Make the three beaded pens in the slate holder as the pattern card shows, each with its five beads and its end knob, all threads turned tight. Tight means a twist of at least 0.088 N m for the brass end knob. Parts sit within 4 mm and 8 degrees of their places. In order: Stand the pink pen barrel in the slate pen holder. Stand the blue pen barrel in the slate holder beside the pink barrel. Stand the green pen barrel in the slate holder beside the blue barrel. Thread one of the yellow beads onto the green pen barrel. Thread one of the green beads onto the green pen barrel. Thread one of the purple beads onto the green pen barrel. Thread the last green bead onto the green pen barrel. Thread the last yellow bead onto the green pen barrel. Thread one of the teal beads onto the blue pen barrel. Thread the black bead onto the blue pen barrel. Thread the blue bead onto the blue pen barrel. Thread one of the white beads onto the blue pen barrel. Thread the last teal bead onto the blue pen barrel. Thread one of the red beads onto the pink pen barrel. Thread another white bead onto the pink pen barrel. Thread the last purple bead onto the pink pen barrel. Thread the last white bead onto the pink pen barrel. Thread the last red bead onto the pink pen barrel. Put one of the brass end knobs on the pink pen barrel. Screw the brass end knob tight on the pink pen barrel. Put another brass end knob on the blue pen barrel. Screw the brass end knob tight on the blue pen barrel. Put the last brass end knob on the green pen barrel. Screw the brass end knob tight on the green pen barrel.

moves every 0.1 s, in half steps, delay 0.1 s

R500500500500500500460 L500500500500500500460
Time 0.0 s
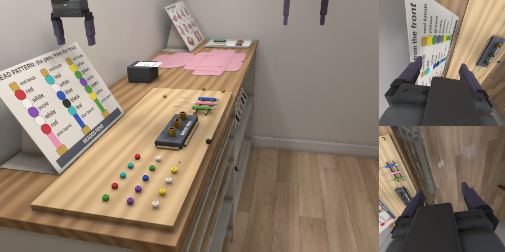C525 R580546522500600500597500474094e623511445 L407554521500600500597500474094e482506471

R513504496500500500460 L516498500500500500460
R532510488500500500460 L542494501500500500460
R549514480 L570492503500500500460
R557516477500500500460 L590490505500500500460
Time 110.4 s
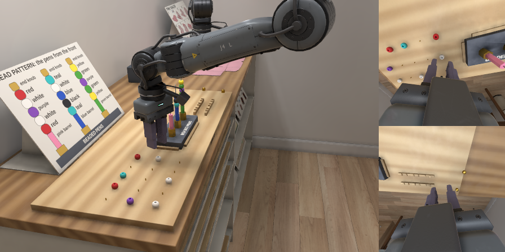C525 R506591572500600500500500600026e573500597 L470608455500600500564500576027e546525414

L498534500
L500544500
L502546500
L500536500
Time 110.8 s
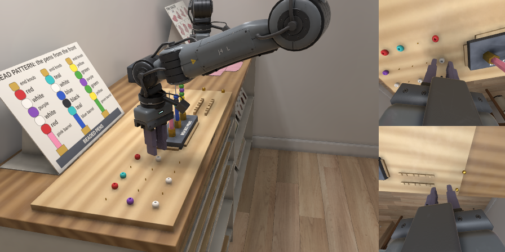C525 R506591572500600500500500600026e573500597 L470616455500600500564500576027e543526416

L500524500
L500512500
hold
hold
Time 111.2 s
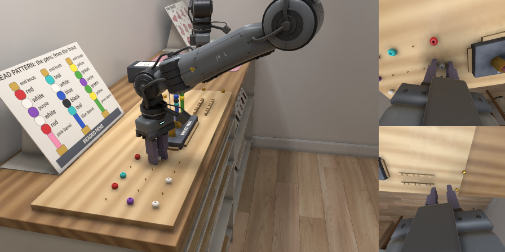C525 R506591572500600500500500600026e573500597 L470620455500600500564500576027e542526417

L500500500500500500485
hold
hold
hold
hold
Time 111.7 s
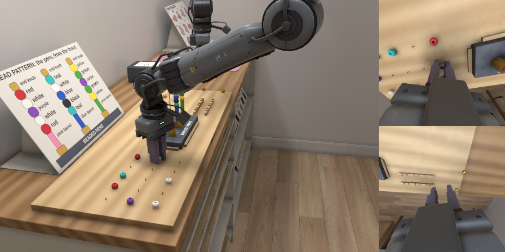C525 R506591572500600500500500600026e573500597 L470621455500600500564500576015e542526417

hold
L500476500500500500496
L502448502
L504428513
L507414525
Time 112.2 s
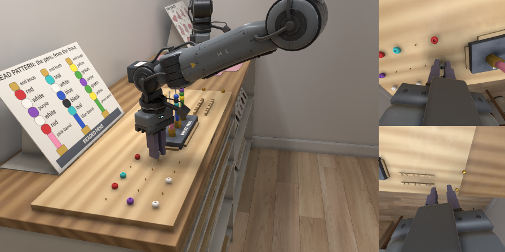C525 R506591572500600500500500600026e573500597 L470613455500600500564500576015e545526415

L508406531
L510404532
L510406534
L513412542
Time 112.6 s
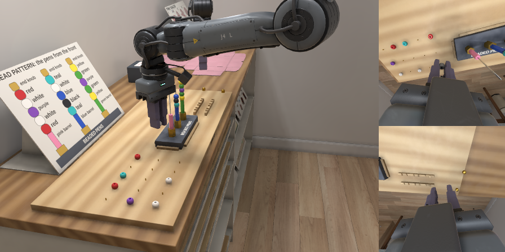C525 R506591572500600500500500600026e573500597 L472592462500600500564500576015e546525410

L517426559
L521444575
L523466588
L525482592
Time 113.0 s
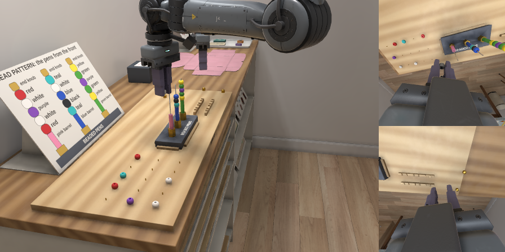C525 R506591572500600500500500600026e573500597 L476577476500600500564501577015e538526412

L525492586
L521496571
L514498546
L507498527
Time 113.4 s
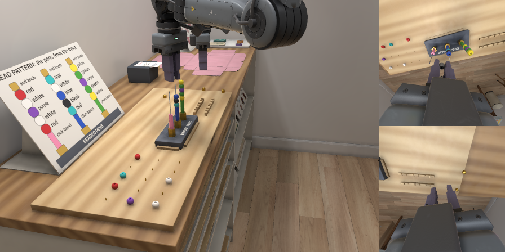C525 R506591572500600500500500600026e573500597 L482575493500600499564500576015e532526420

L502500512
L501500506
hold
hold
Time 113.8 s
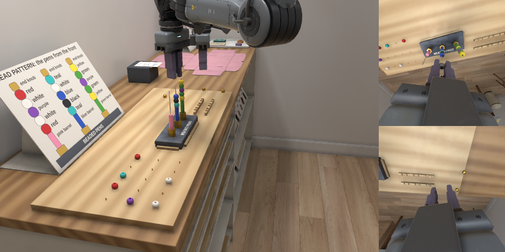C525 R506591572500600500500500600026e573500597 L482575496500600500564500576015e532526421

hold
L500514498
L500528498
L502530500
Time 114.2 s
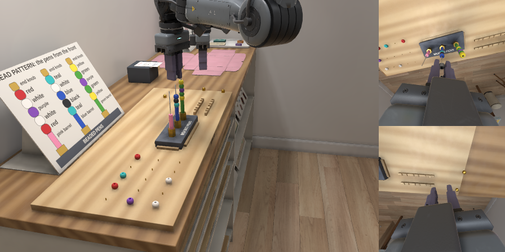C525 R506591572500600500500500600026e573500597 L482578496500600500564500576015e533526421

L500526500
L500532500
L500536500
L500530500
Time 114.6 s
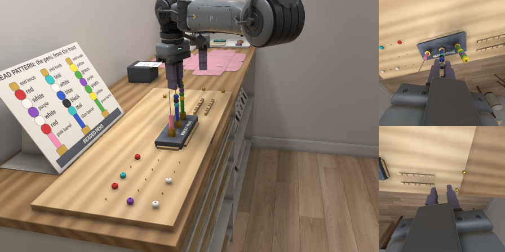C525 R506591572500600500500500600026e573500597 L482585496500600500564500576015e534526422

L500520500
L500510500
hold
hold
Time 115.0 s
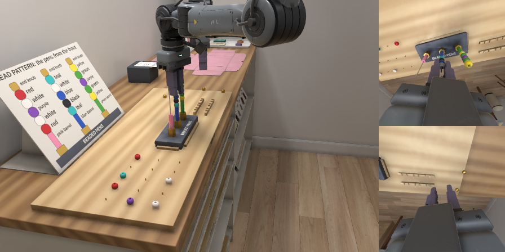C525 R506591572500600500500500600026e573500597 L482588496500600500564500576015e534526422

L500498500500500500512
hold
L500500500
hold
hold
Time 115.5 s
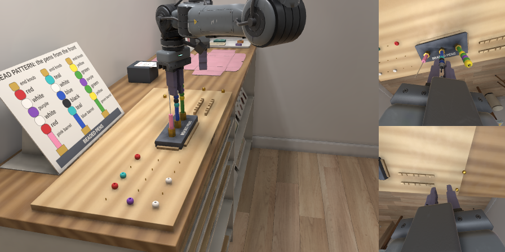C525 R506591572500600500500500600026e573500597 L483588496500600500564500576027e534526422

hold
L500496500
L500474500
L497450494
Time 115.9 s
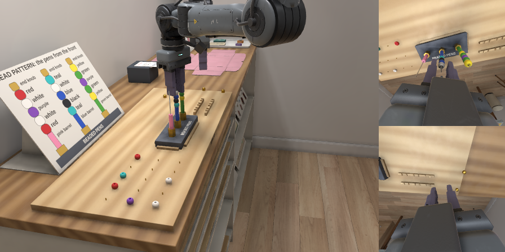C525 R506591572500600500500500600026e573500597 L483586496500600500564500576027e534526422

L482448467
L467458439
L458480420
L453500411
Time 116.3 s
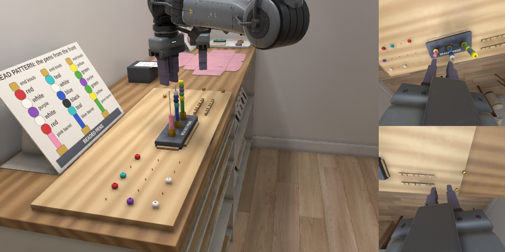C525 R506591572500600500500500600026e573500597 L476577484500600500564500576027e535526416

L453516411
L455530414
L458544420
L459554424
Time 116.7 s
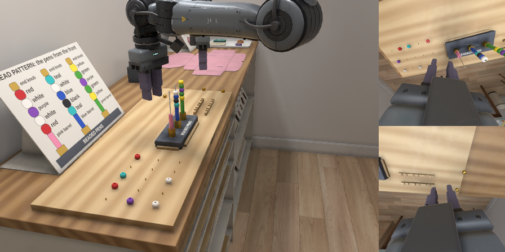C525 R506591572500600500500500600026e573500597 L466583465500600500564500576027e540526414

L461560426
L461562426
L461560428
L461560430
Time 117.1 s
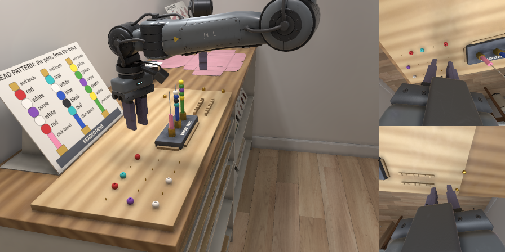C525 R506591572500600500500500600026e573500597 L457597449501600500564500576027e540526417

L466554437
L470544448e479500507
L481530463
L489518478
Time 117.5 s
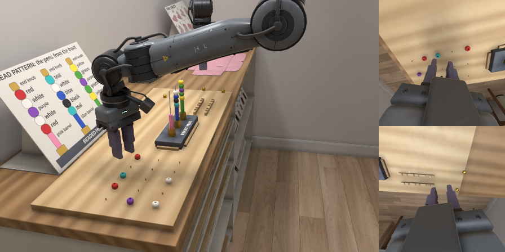C525 R506591572500600500500500600026e573500597 L450607437500600500564500576027e535526418

L495508489
hold
L500500500
hold
L500502500
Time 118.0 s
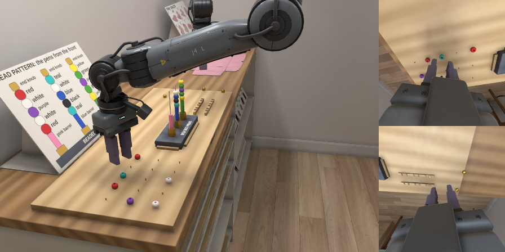C525 R506591572500600500500500600026e573500598 L450608436500600500564500576027e534526418

L500516500
L500534500
L500544500
L500546500
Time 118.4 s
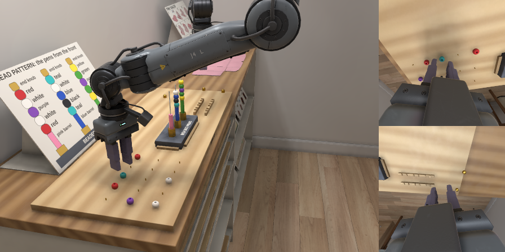C525 R506591572500600500500500600026e573500597 L450615436500600500564500576027e532526419

L500536500
L500524500
L500512500
hold
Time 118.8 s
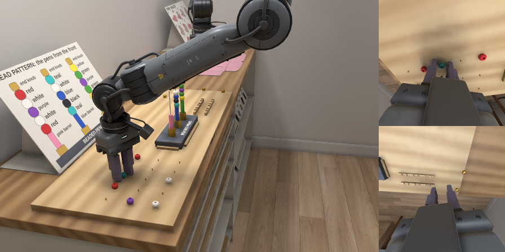C525 R506591572500600500500500600026e573500597 L450620436500600500564500576027e529526419

hold
L500500500500500500485
hold
hold
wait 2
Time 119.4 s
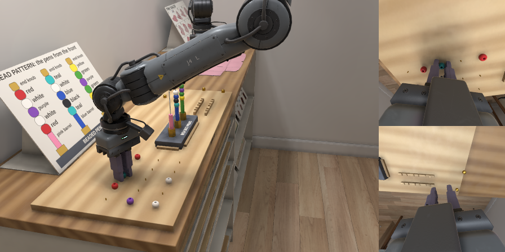C525 R506591572500600500500500600026e573500597 L450620436500600500564500576015e529526419

hold
L500500500500500500496
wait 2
L502476502
L505448509
L518436533
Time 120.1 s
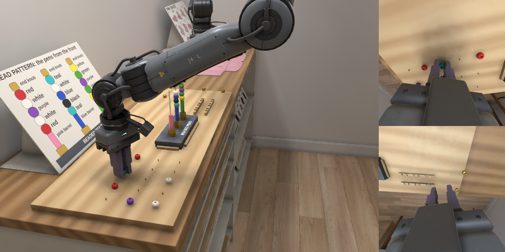C525 R506591572500600500500500600026e573500598 L450615437500600500564500576015e532526419

L529430556
L536428567
L536430567
L537430569
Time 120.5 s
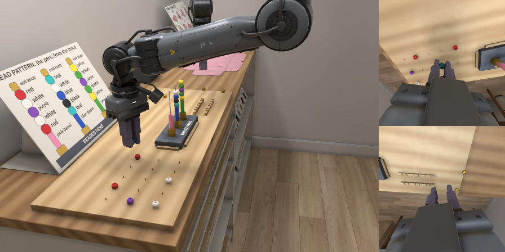C525 R506591572500600500500500600026e573500597 L457599450500600500564500576015e540526417

L537430571
L537432569
L539434572
L541442576
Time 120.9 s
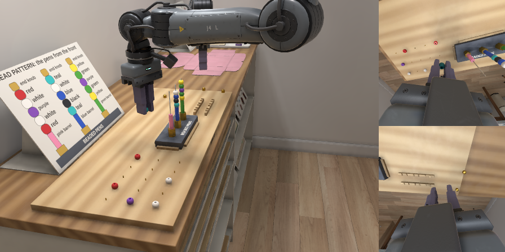C525 R506591572500600500500500600026e573500597 L466584466500600500564501576015e540526413

L544454582
L545468586
L547480587
L542490580
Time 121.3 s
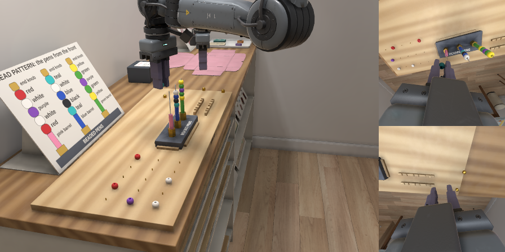C525 R506591572500600500500500600026e573500597 L476576484500600499564501577015e534526416

L536494567
L524496545
L515498528
L506500513
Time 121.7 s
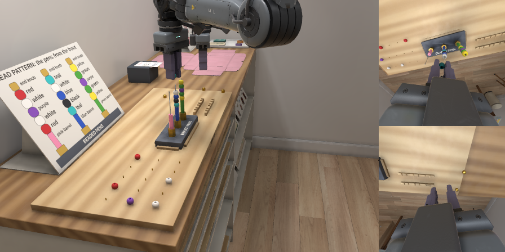C525 R506591572500600500500500600026e573500597 L482575495500600500564500577015e531526420

L501500504
hold
L500500500
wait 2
L500516500
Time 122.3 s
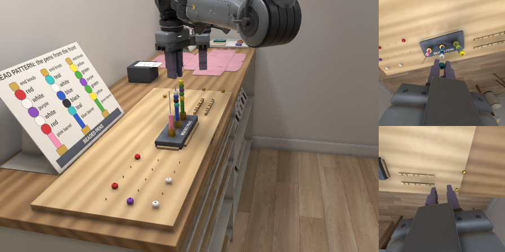C525 R506591572500600500500500600026e573500597 L483575496500600500564500576015e531526421

L500532500
L500534500
L500528500
L502526500
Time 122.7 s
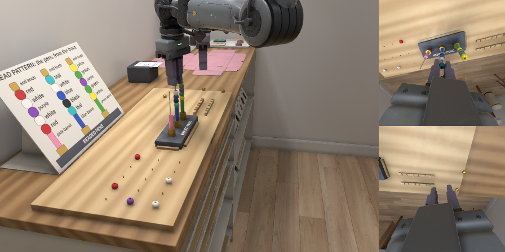C525 R506591572500600500500500600026e573500598 L482582496500600500564500576015e533526421

L502522500
L500512500
hold
hold
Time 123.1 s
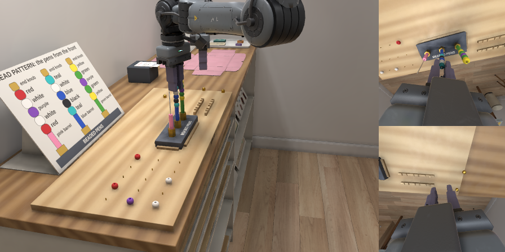C525 R506591572500600500500500600026e573500597 L483585496500600500564500576015e534526422

L500500500500500500512
hold
hold
hold
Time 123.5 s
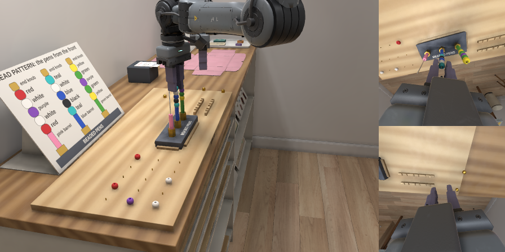C525 R506591572500600500500500600026e573500597 L483585496500600500564500576027e534526422

L500496498
L497474494
L490454485
L467460457
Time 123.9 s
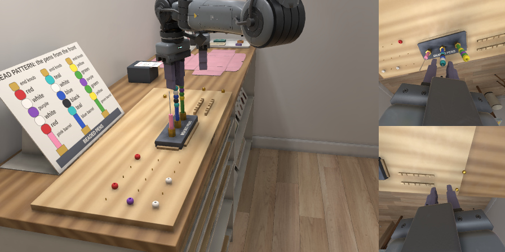C525 R506591572500600500500500600026e573500598 L482579494500600500564500576027e533526420

L449480429
L442504416
L442526418
L449548429
